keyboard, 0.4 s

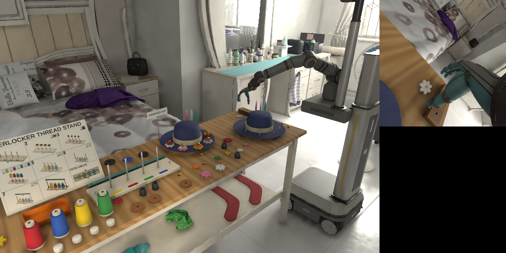R 363 652 1898, 0 100 1, -68 -1 73, 68, tips 12 -2 105, 20 79 106, 5 79 105. Base. Camera 784, -1 40 92, 100 2 0

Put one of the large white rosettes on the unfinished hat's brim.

> a11 f51 w20 q2 x1
